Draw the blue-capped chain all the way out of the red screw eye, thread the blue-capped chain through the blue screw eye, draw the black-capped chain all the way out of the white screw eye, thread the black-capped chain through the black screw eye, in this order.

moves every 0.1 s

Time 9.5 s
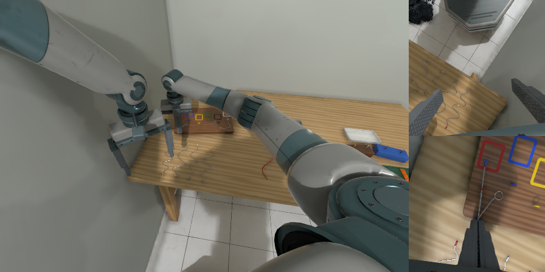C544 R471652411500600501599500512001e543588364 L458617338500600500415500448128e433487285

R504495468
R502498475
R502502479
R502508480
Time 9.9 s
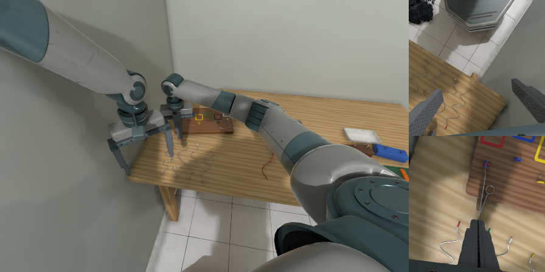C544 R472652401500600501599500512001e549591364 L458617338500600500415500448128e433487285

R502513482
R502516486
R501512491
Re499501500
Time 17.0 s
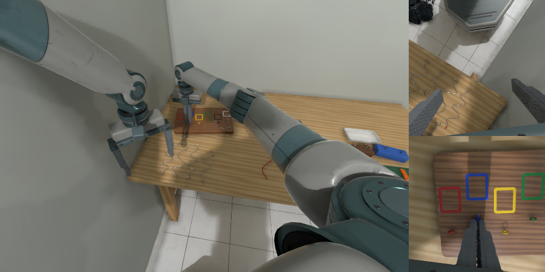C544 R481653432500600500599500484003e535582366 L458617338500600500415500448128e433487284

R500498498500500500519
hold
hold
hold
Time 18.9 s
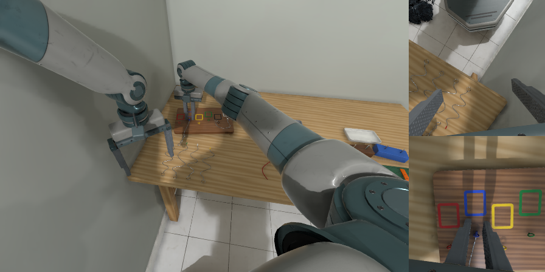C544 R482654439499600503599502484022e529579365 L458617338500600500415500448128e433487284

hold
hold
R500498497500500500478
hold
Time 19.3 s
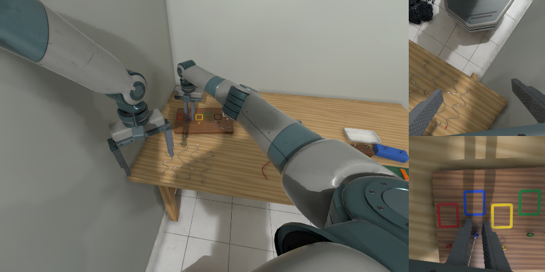C544 R482654439499600503599502484004e529579365 L458617338500600500415500448128e433487284

hold
hold
R500498499501500500500
R501497510506498500500
R501496522511497500500
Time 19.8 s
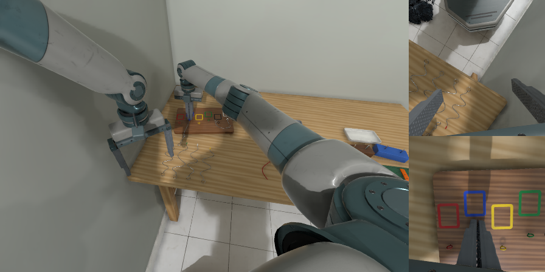C544 R482653440499600505599502484003e530579365 L458617338500600500415500448128e433487284

R500496531515495500500
R498496533517494499500
R497498529516493497500
R498499523514493496500
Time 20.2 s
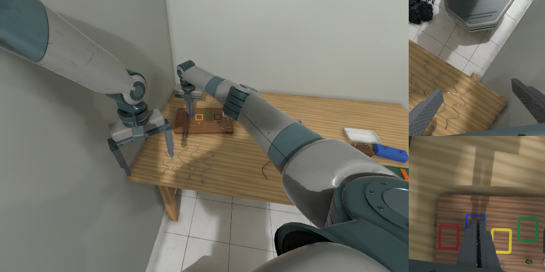C544 R481653451499598522600503491003e529579365 L458617338500600500415500448128e433487284

R499499514509495497500
hold
hold
hold
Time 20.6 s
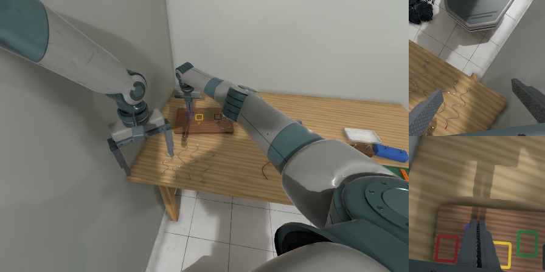C544 R481653456501596529600501496003e529580365 L458617338500600500415500448128e433487284

hold
R500498497500500500525
hold
hold
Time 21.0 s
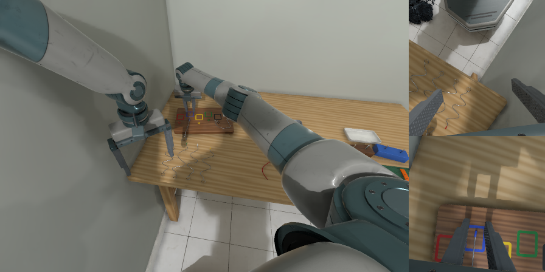C544 R481653455501596529600501496028e529580365 L458617338500600500415500448128e433487284

hold
R501493497
R504483495499500500500
R512476492498499500500
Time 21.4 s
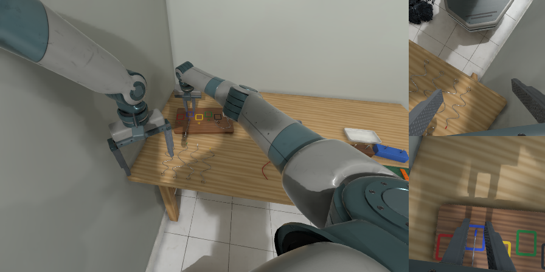C544 R481651455501596529600501496028e530579365 L458617338500600500415500448128e433487284

R521476487495498500500
R533484482493497500500e538494505
R545492477492496500500e549499504
R554497473492496500500
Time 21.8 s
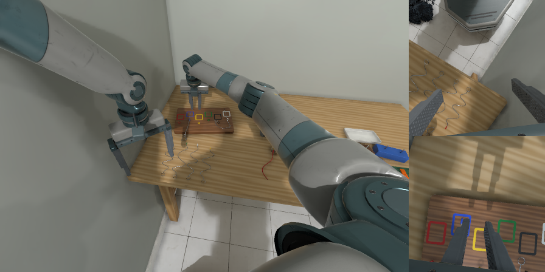C544 R491645450500597523600500499028e545578368 L458617338500600500415500448128e433487284

R559499470491496500500
R561500469491496499500
R562500469491496499500
R558500470491497499500
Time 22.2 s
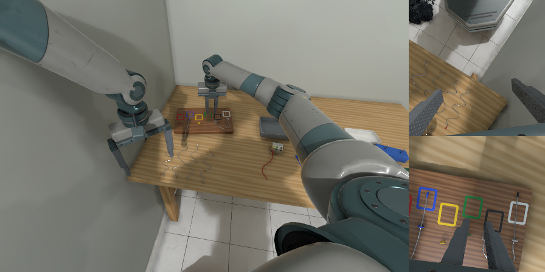C544 R512646441500599514600500504028e567580366 L458617338500600500415500448128e432487284

R554500473491497500500
R545500477491497500500
R535500481491496500500
R522499486493497500500
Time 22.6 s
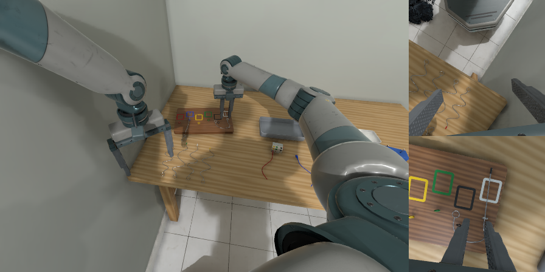C544 R528646433499600504600500508028e581579362 L458617338500600500415500448128e432487285

R511499492
R505499496498499499500
hold
hold
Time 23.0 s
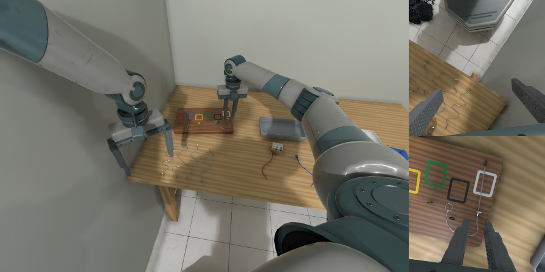C544 R531646431500600500600500510028e582579362 L458617338500600500415500448128e432487285

hold
hold
hold
R499498500
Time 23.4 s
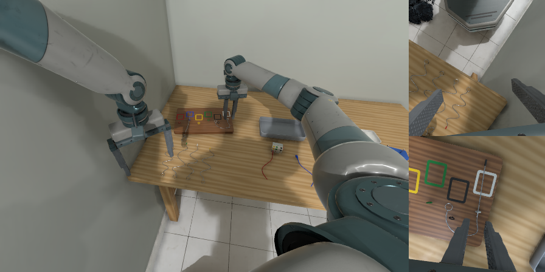C544 R531646431500600500600500510028e582579362 L458617338500600500415500448128e432487285

hold
hold
hold
hold
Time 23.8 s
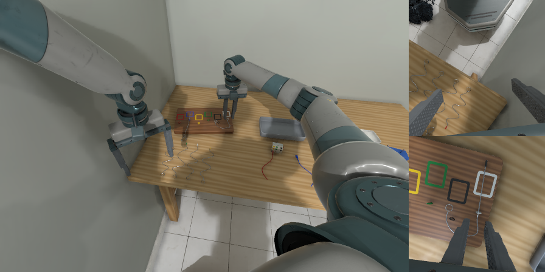C544 R531646432500600500600500510028e581579362 L458617338500600500415500448128e432487284

hold
hold
hold
hold
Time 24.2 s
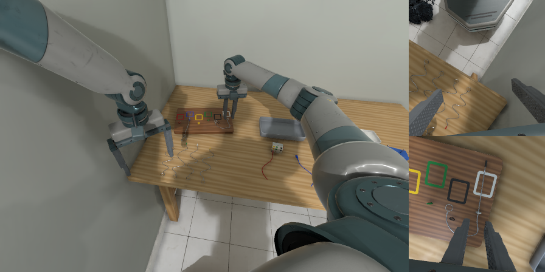C544 R531646432500600500600500510028e581579362 L458617338500600500415500448128e432487284

hold
hold
hold
hold
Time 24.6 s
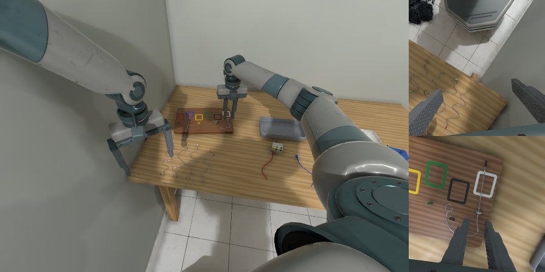C544 R531646432500600500600500510028e581579362 L458617338500600500415500448128e432487284

R500506499
R500512500
R500517500500499500500
R500516500
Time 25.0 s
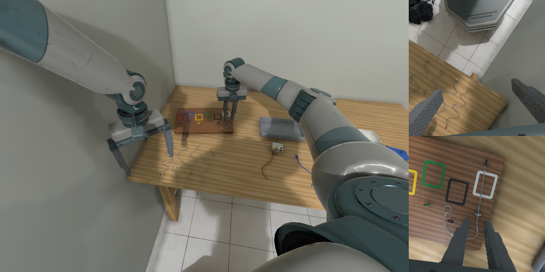C544 R531650432500600500599500510028e581581362 L458617338500600500415500448128e432487285

R500513499
R500509499
R499505499
hold
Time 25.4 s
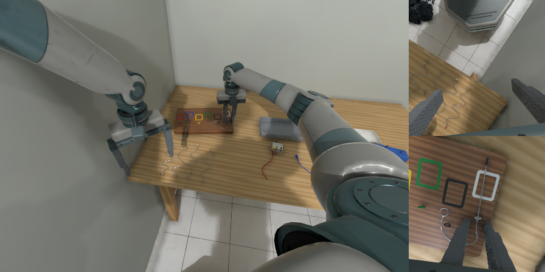C544 R531654432500600500599500511028e580582362 L458617338500600500415500448128e432487284

hold
hold
R500498498500499500472
hold
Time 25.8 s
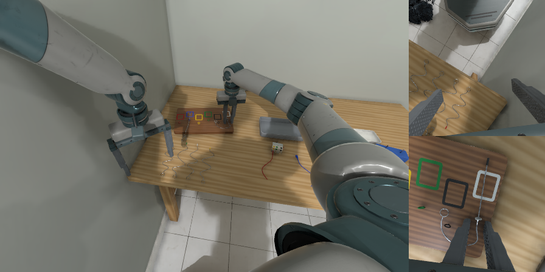C544 R531654432500600500599500511010e580582362 L458617338500600500415500448128e432487284

hold
hold
R500498497
R501496487
R503494474
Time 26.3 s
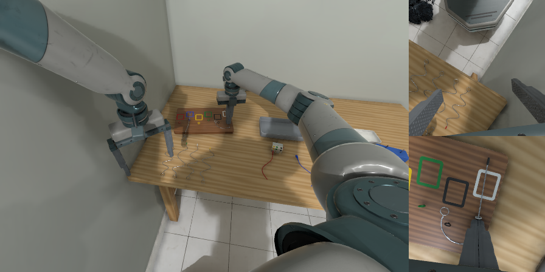C544 R531654431500600500599500512000e581582361 L458617338500600500415500448128e432487284

R505492461
R506492453
R505493454e533495487
R503495460
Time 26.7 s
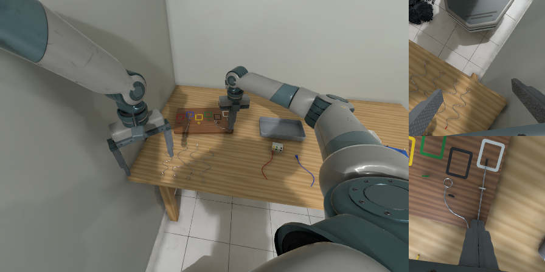C544 R533652417500600501599500512000e593582357 L458617338500600500415500448128e432487285

R502496470
R502498477
R502502480
R502507481
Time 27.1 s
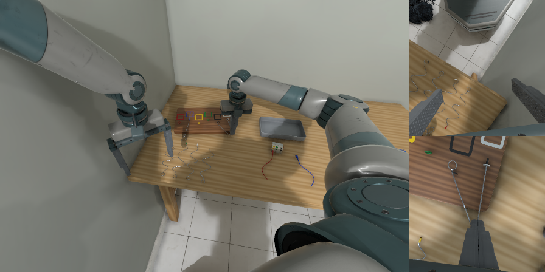C544 R534652408500600500599500512000e600581354 L458617338500600500415500448128e432487285

R501513482
R501516485
R501512491
R501506495
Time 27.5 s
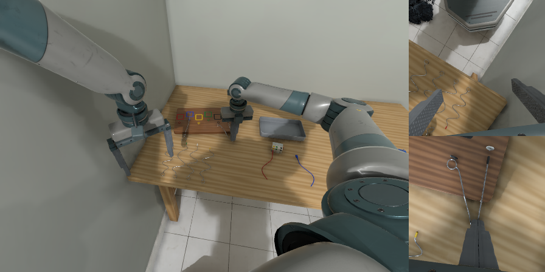C544 R534657404500600500599500512000e602582352 L458617338500600500415500448128e432487285

hold
hold
hold
R499498499
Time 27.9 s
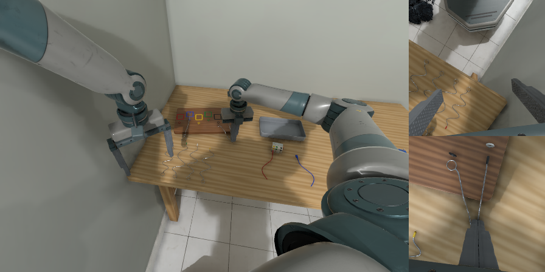C544 R535657403500600500599500512000e602582352 L458617338500600500415500448128e432487285

R499498499501500500516
hold
hold
R500499499500500500500
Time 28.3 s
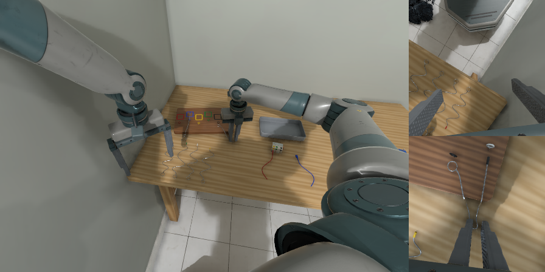C544 R535657403500600500599500512016e602582352 L458617338500600500415500448128e432487285

R500494500
R499486501
R499479506
R498478513
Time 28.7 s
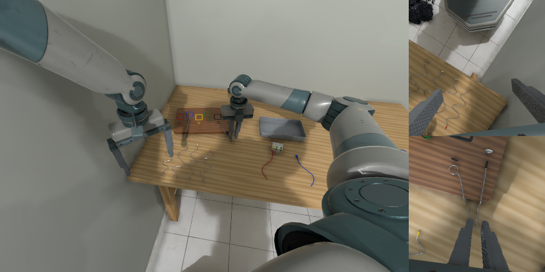C544 R534653405500600500599500512016e602581352 L458617338500600500415500448128e432487285

R497483524
R495490534
R495495540
R495497539
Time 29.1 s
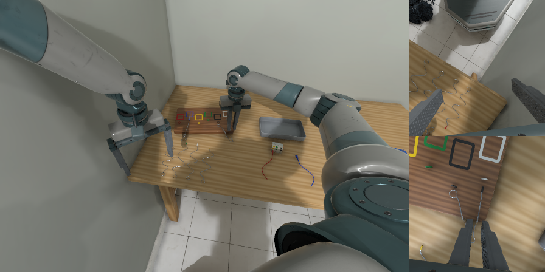C544 R533650417500600499599500512016e595581356 L458617338500600500415500448128e432487285

R496497533
R497498524
R498498516
R499498509
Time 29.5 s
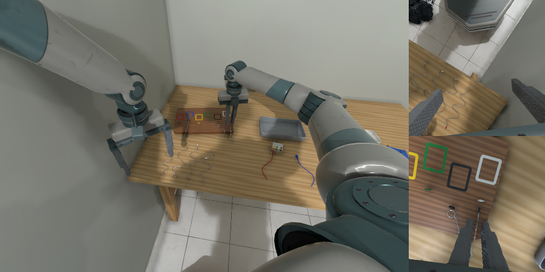C544 R532649425500600499599500512016e587581360 L458617338500600500415500448128e432487284

R499498505
hold
hold
hold
R500504500500501500500
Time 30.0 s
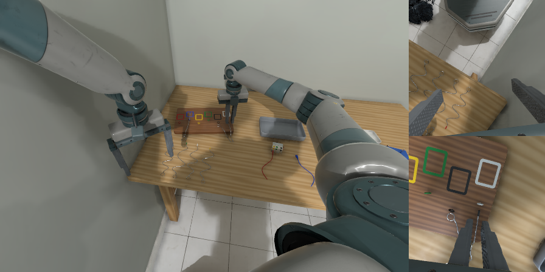C544 R532649426500600500599500512016e586581360 L458617338500600500415500448128e432487284

R500510502500502500500
R499512502500503500500
R499510501500503500500
R499506500
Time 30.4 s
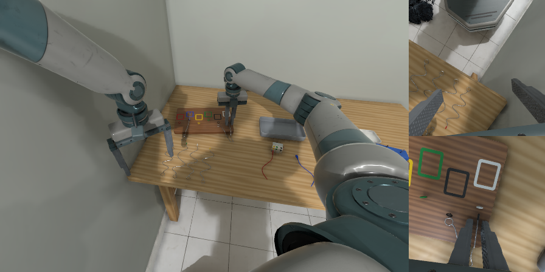C544 R532653427500600500600500509016e584582360 L458617338500600500415500448128e432487284

R500503499
hold
hold
hold
R500499498501500500484
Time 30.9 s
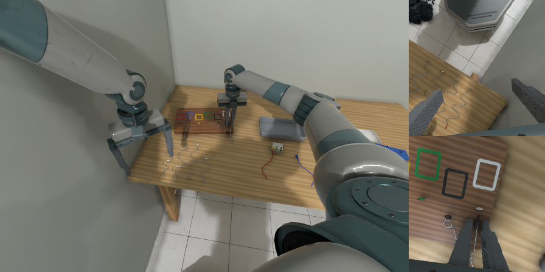C544 R532654428500600500600500508016e584583360 L458617338500600500415500448128e432487284

hold
hold
hold
R499497499
R499489499500501500500
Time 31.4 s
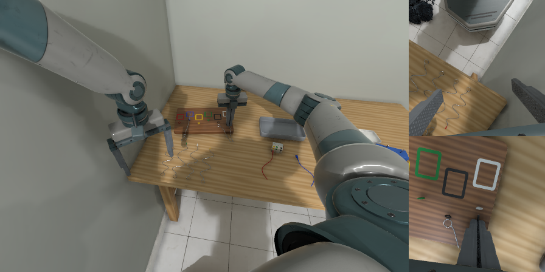C544 R532654428500600500600500508002e585583360 L458617338500600500415500448128e432487284

R496481497500503500500
R488480492500505500500
R478485486500506500500
R470492481500506500500
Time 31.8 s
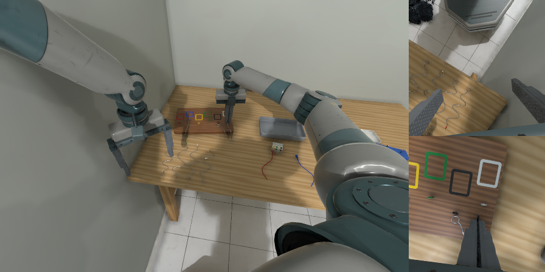C544 R528649426500600501600500503002e584581361 L458617338500600500415500448128e432487285

R467497481500506500500
R472502485500507500500
R480506491500507500500
R489509499500507500500
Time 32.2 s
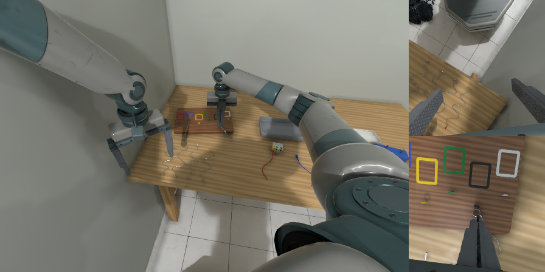C544 R519649421500600501600500495002e581583361 L458617338500600500415500448128e432487285

R496510504500506500500
R499507506500504500500
hold
R500500501
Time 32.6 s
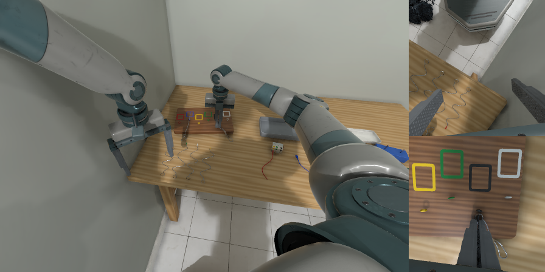C544 R518653422500600500599500489002e578585362 L458617338500600500415500448128e432487284

hold
hold
R500499502500502500500
R500499504
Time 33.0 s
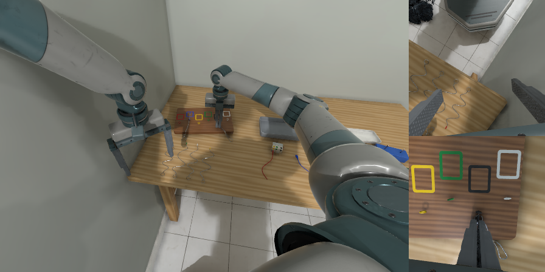C544 R518653423500600500599500488002e578585362 L458617338500600500415500448128e432487285

R500498506500502500500
R500498506
R500498505
R500499504
